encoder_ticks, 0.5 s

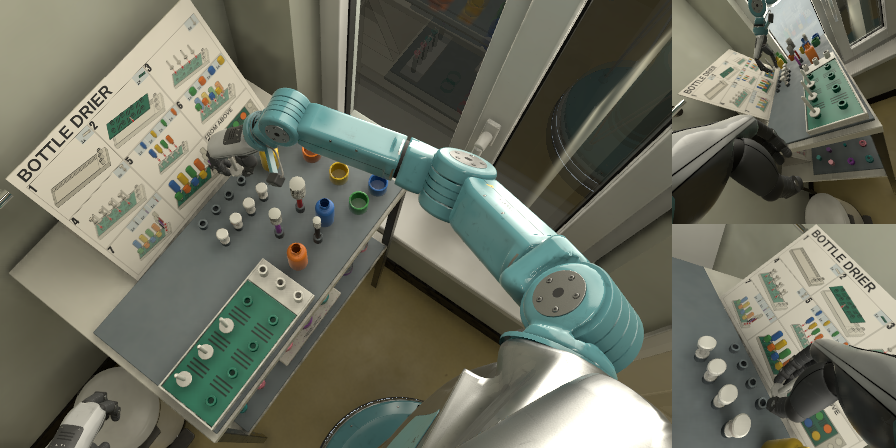R joints 48 35 -33 68 52 -56 -11, 620 -313 72, 1 0 -100, 94 35 1, 20, tips 15 28 125, 21 63 126, 4 64 125. L joints 83 44 -102 87 101 -34 -32, 521 165 83, 0 0 -100, -44 90 0, 30, tips 15 -24 125, 21 -69 126, 4 -69 125. Torso joints 317. Base. Camera 216 -3 1035, 18 -31 -93, -85 -53 1
2589,2442,1674,2822,2641,1406,1927,20,15,28,125,21,63,126,4,64,125,2991,2549,888,3036,3194,1659,1688,30,15,-24,125,21,-69,126,4,-69,125,317,0,0,2048

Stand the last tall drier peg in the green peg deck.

2474,2460,1658,3141,2479,1304,2205,5,16,35,123,21,57,125,4,63,125,2991,2548,888,3036,3194,1659,1689,30,15,-24,125,21,-70,126,4,-69,125,317,0,0,2048
